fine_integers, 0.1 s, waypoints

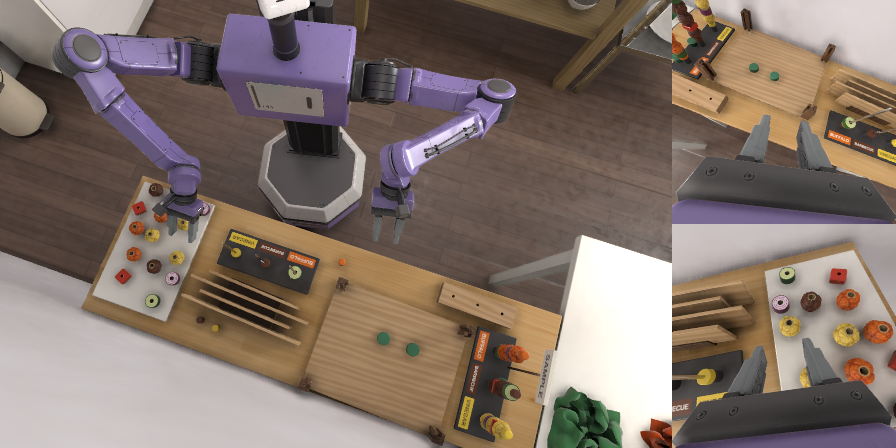R 503 -264 94, 65 -15 -74, -23 -97 0, 51. L 473 301 249, 67 0 -74, 0 -100 0, 39. Base. Camera 701 207 1303, -23 -3 -97, -12 99 0
50264,-26357,9421,28408,-3341,10912,5108,47256,30082,24915,29292,2,11313,3859,0,0,0

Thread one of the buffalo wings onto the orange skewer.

55350,-37200,9032,28419,-3066,11006,5108,47289,30170,24889,29287,-131,11308,3859,1,-1,4
